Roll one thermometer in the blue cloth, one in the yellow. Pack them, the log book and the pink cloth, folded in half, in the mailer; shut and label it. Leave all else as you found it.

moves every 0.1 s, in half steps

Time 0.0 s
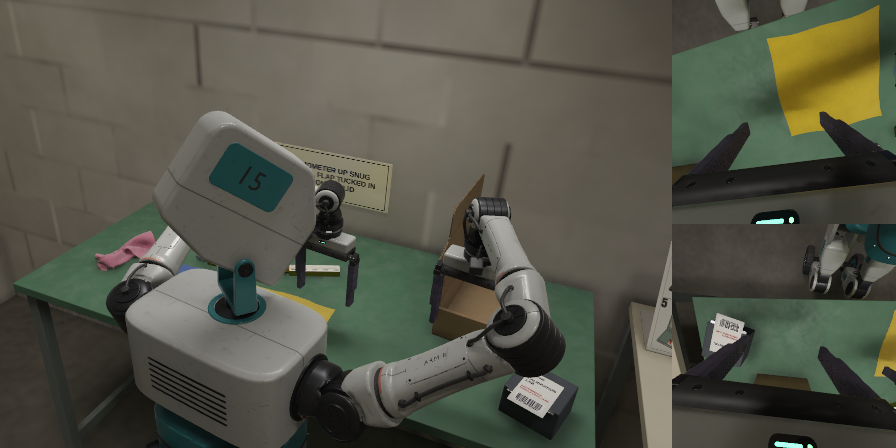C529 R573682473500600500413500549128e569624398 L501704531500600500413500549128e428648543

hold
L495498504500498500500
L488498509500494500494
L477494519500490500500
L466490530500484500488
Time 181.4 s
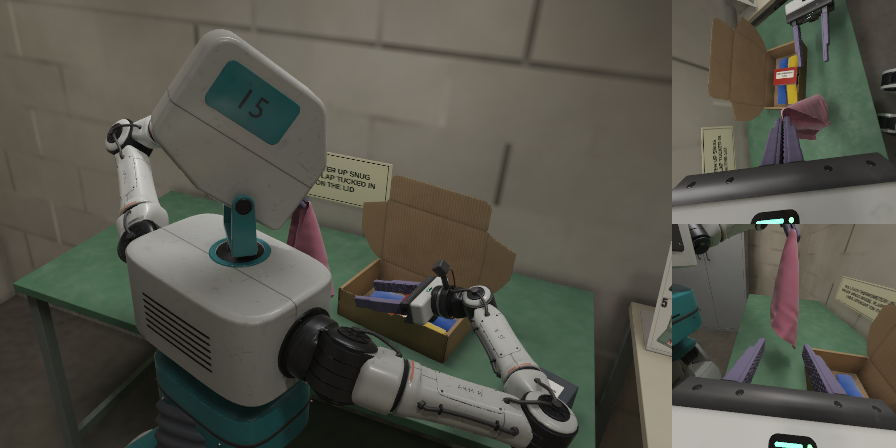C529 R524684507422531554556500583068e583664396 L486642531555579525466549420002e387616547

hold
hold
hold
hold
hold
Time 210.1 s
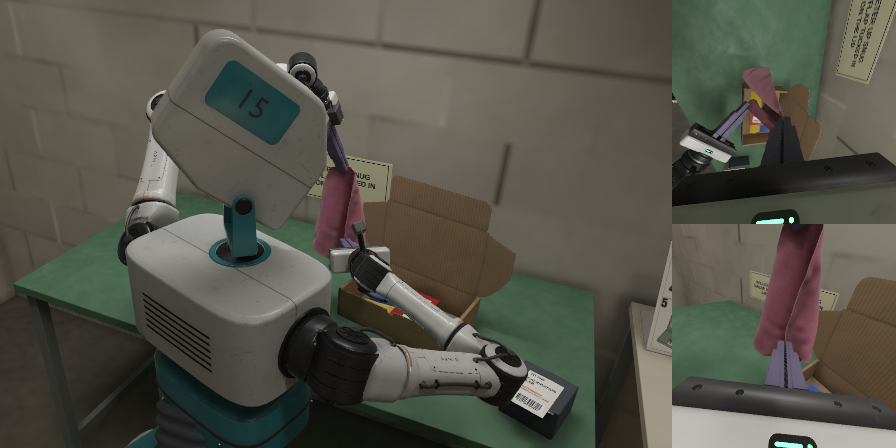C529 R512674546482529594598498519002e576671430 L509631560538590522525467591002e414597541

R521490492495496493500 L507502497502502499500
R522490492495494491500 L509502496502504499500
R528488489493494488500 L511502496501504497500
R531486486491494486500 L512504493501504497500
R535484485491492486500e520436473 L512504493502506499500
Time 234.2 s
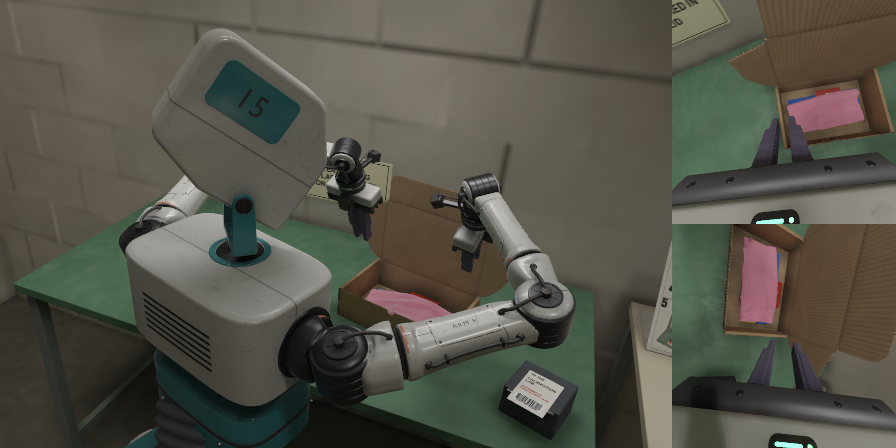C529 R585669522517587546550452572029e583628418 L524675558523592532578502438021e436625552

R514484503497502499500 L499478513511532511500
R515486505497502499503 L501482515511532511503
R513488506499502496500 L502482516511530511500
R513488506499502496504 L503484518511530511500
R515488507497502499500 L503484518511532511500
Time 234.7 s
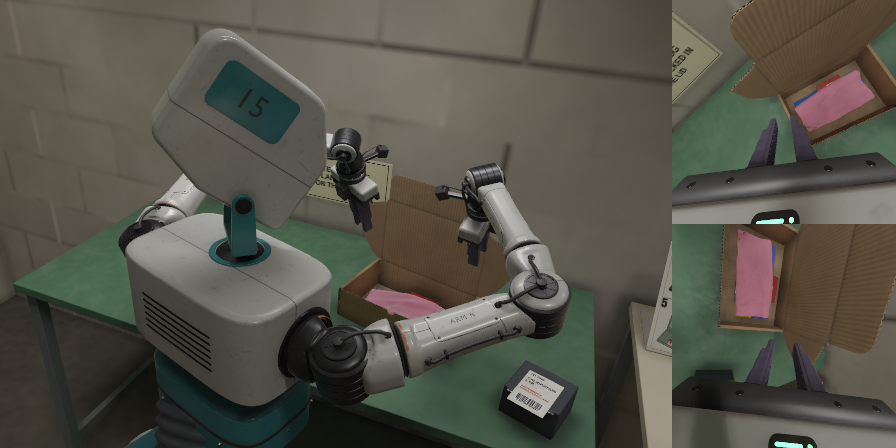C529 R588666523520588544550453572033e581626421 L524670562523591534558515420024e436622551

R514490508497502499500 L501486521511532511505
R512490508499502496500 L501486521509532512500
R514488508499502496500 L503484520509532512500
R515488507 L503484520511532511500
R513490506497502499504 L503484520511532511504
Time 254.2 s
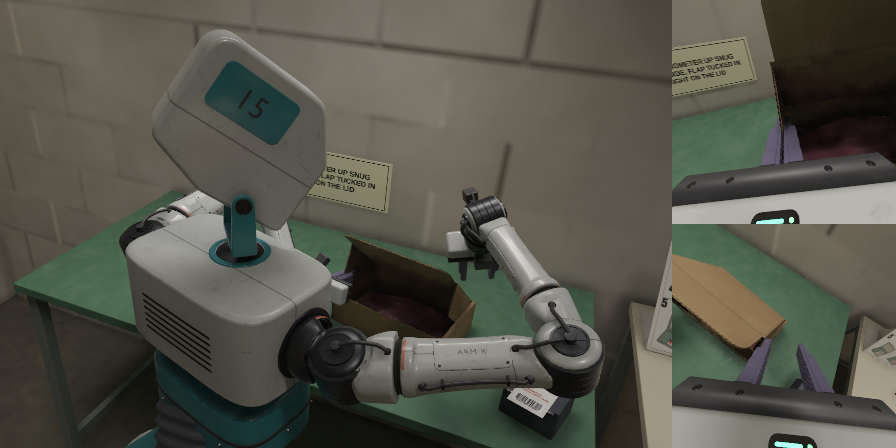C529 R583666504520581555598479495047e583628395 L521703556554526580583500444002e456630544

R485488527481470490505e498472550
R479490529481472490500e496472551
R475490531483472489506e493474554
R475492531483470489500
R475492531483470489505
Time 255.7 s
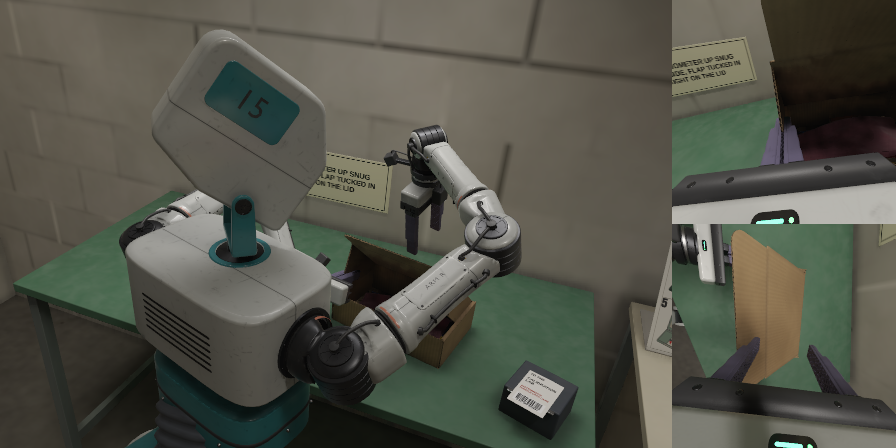C529 R556661530512597523561474575087e566613444 L521703556554526580583500444002e456631544

R454512520492488497500
R461514510495490498500
R468518501
R474522495500498500503
R482524492500500500500
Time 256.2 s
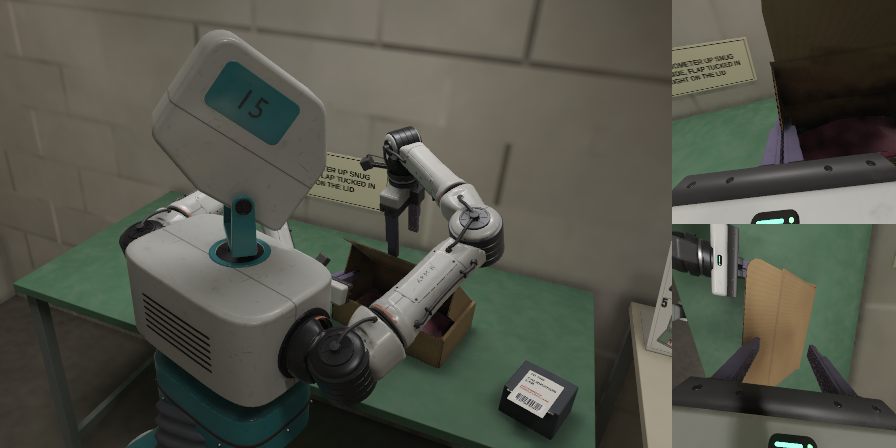C529 R546665532513597520554476580087e562613449 L521704556554526580583500444002e456631544

R484528491
R484532491e508504493
R488534492
R492534495 L502496499
R495536498
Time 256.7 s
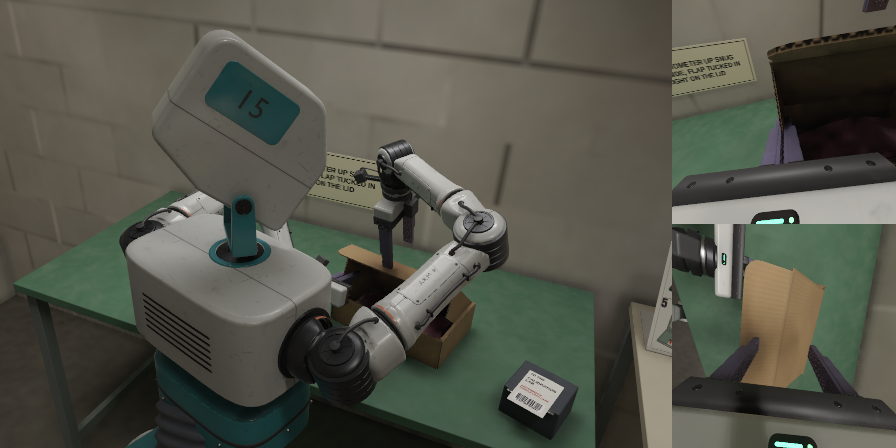C529 R543672530514597520554476581090e564615448 L521704556555524580582499443002e456631544

R499538503
R500536506
R504534509
R506534515
R509534518
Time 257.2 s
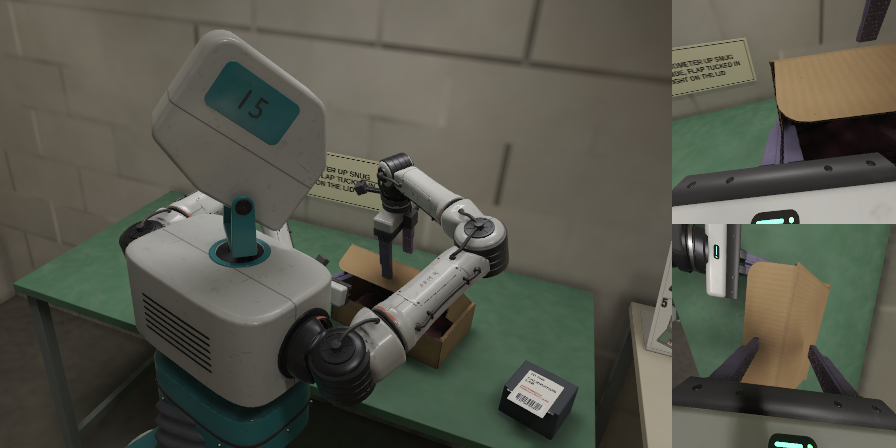C529 R544680531513597519554477581090e565618450 L521704556555525580582499443002e456631544

R510528520
R511524517
R511520517
R509514514
R508510510
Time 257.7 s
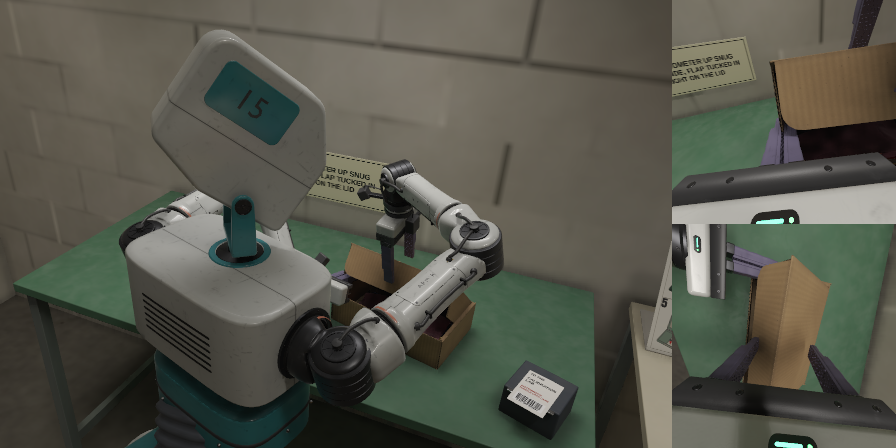C529 R546684535513597519554477581091e564621452 L521703556555526579582499443002e455630544

hold
hold
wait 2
R503504503502500499497
R503504501
R499504498500502500500
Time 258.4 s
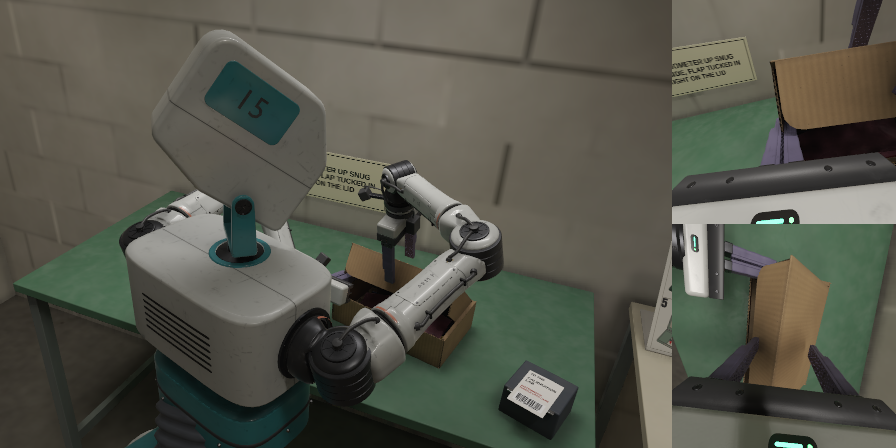C529 R546685535513597519554477581090e564622452 L522703557554526580583500444002e456630544

R499504496500502500493
R499504496500500500500
R499504496501500502493
R498504494499500503500
R500504494498502501493
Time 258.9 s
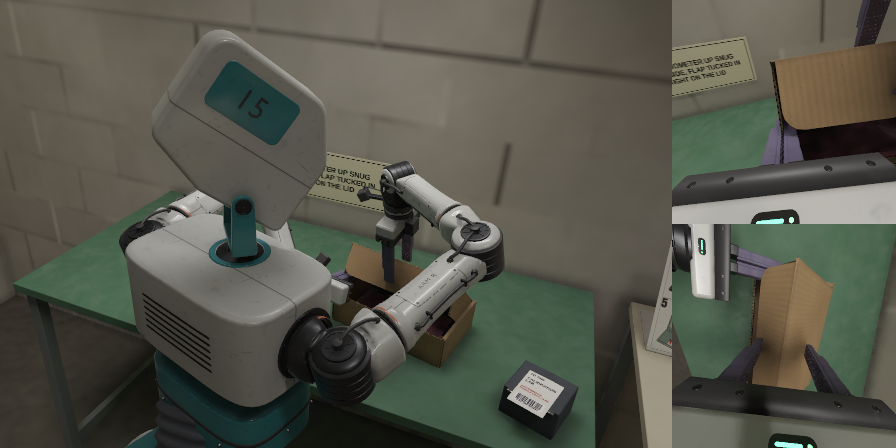C529 R545685534511598518555479581077e565622452 L522703557554526580583500444002e456630544

R500506494
R500504496500500500493
R501504497
R501502497500500500493
hold
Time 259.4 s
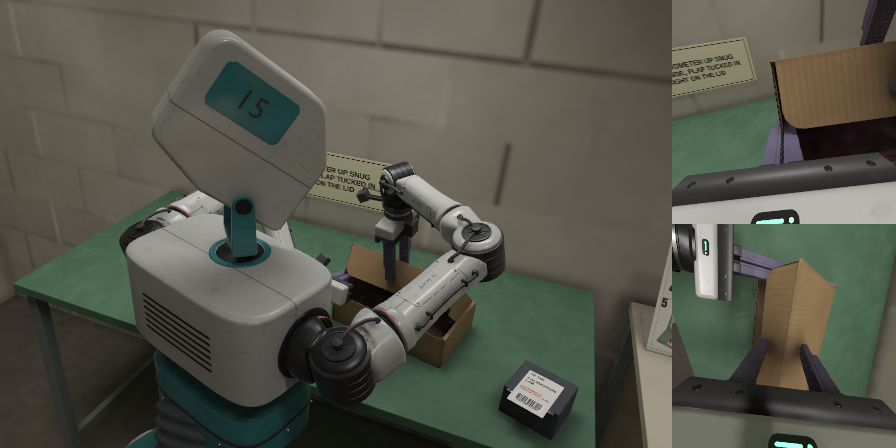C529 R545685533511598517555480581058e565622451 L522704556554526580583500444002e456631544

hold
hold
L500498500498500501516
hold
hold
L500500500
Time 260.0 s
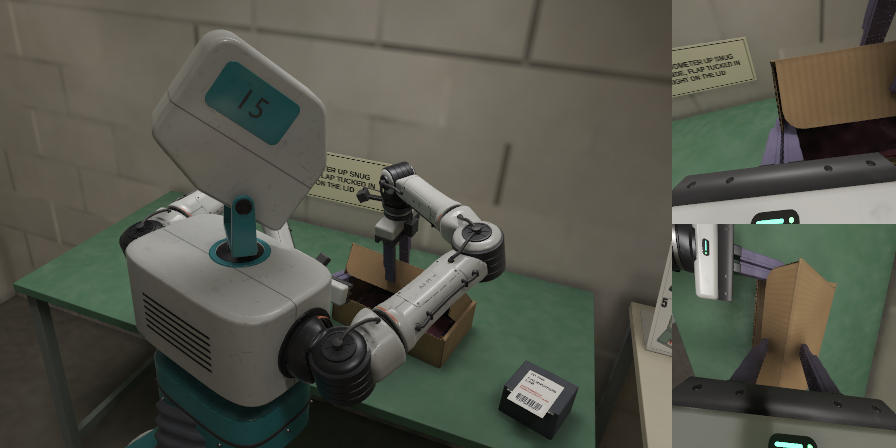C529 R545685533511598517555480581058e565622451 L522703556554526580583500444006e456630544

hold
hold
hold
hold
L497500497
L493498492
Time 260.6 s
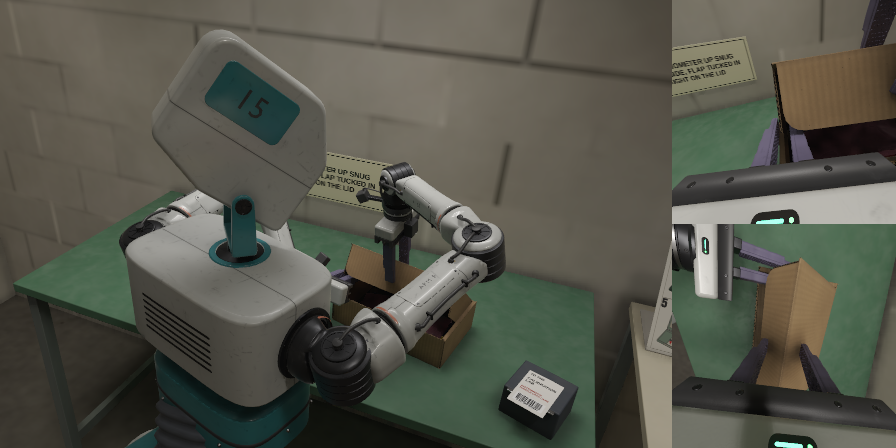C529 R545686532511598517555480581058e565622451 L521703556554527580583500444018e456630544

L487498483
L483496477498498501500
L478494470498496501500
L475494467498496501497
L472494470497496503500e507498495
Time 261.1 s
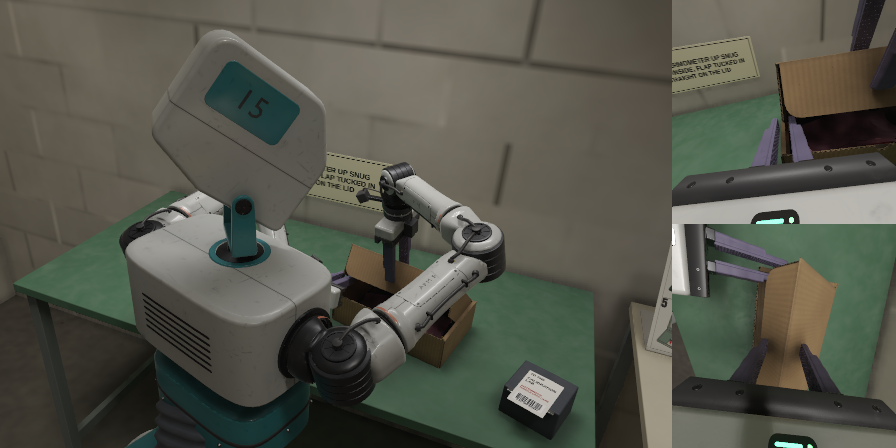C529 R545686532511598517555480581058e565622451 L516702549553528580584500445018e456631544

L470494477497496503495e502494499
L468494489496496501500e494496502
L467496502495496504497
R503504501 L466494517491496505500
R503504501500502500497 L473490525488496507500
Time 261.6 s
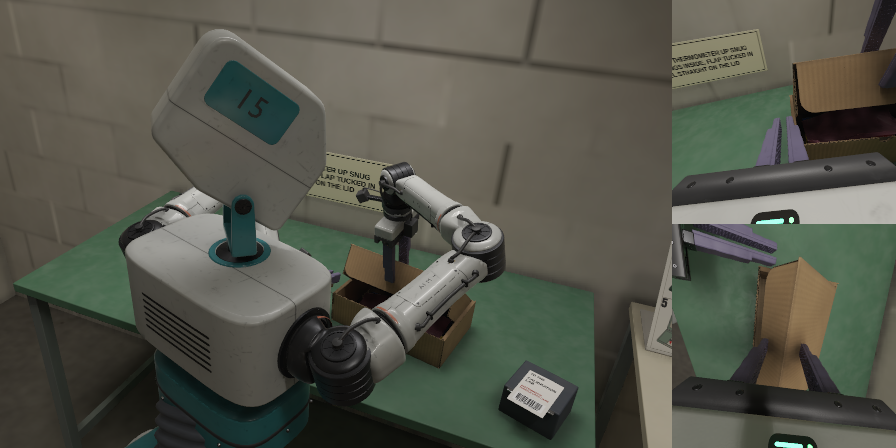C529 R544685532511598516555480581058e565622451 L506700548548535580586500448010e452628546

R503504501502500499496 L481486529483496511500
R503504501502500499507 L488480530480498514497
R503502503501500497500 L492476531476500516500
R503502503503500497506 L497472531474502516500e411442502
R503502503503500497490 L499468530473502514500
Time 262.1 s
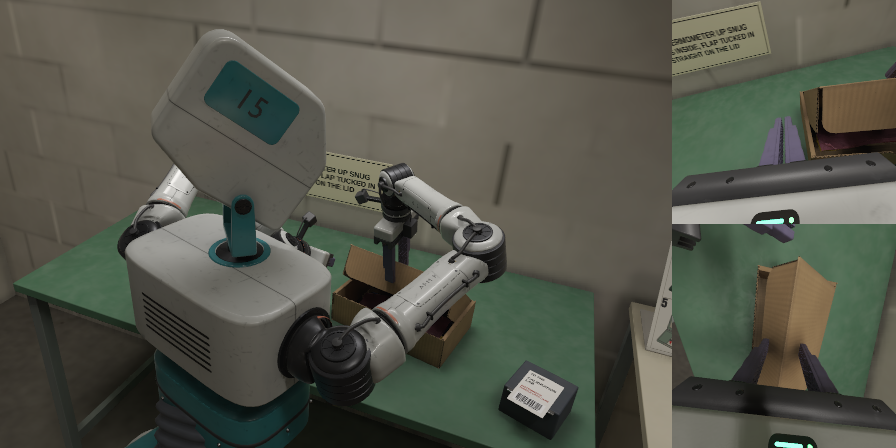C529 R544686532512598518554478581055e565622451 L504694557542557571586501449005e431614549

R503504503504502499500 L500468528473502514495
R504504505504502499500 L501472525475502514500
R504504505503500497500 L500478523479500512500
R503502503502500499508 L500484517486500509500
R503502503502500499500 L499492509493500505500
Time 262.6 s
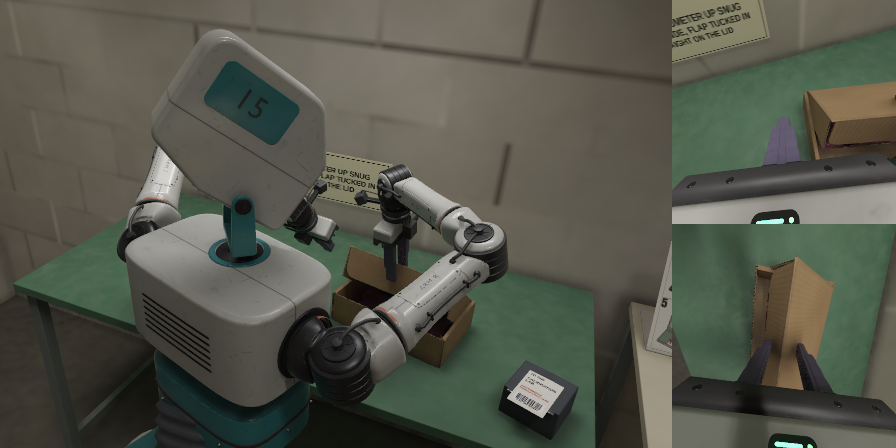C529 R545686532513597520555476580045e566621450 L503687562535573558586500448000e416608548

L501496502496500501500
L501500502
hold
R500500500500500500500 L500500500
hold
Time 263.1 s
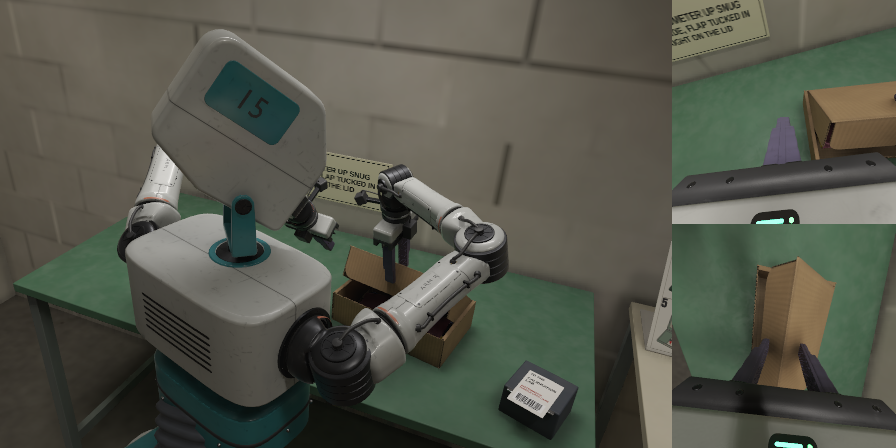C529 R544686532513597519555477580054e566621450 L503687562535574557586500448000e415608548

hold
hold
hold
R503502503500500500497
R503504503500500500496
R501506504500500500500
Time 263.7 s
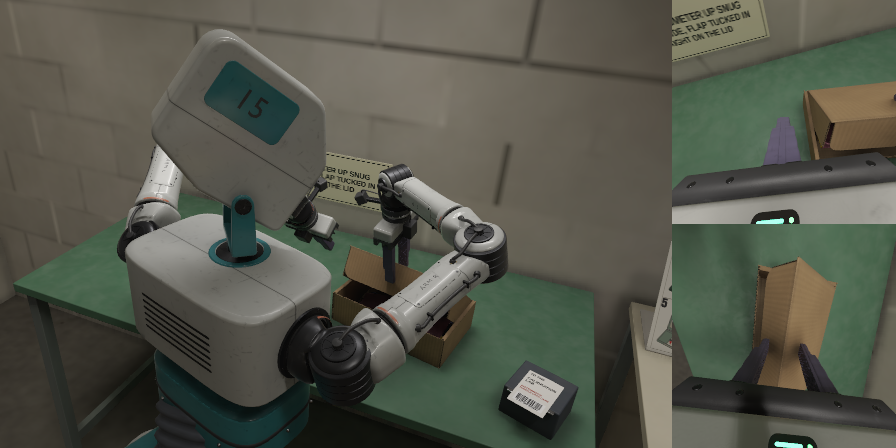C529 R544686532512597519555478581054e566622450 L503687562535574557586500448000e415608548

R501506502498500501500
R501508502500502500500
R501510502503502497500
R502512499507500495493
R503512501511500494500
